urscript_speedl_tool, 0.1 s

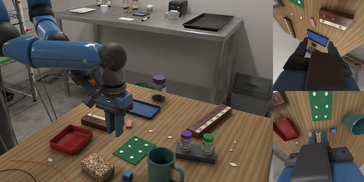R -59 449 649, 0 100 0, 87 0 -50, 18. L -126 430 867, 56 82 13, -73 42 54, 70. Base. Camera 561, 0 44 90, 100 -1 0

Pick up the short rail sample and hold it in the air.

speedl(in_tool([0.000, 0.000, 0.000, 0.00, 0.00, 0.00]), a=5) # right
rq_move(205) # right
speedl(in_tool([0.000, 0.000, 0.000, 0.00, 0.00, 0.00]), a=5) # left
rq_move(65) # left
set_base([-0.034, -0.176, 0.16])
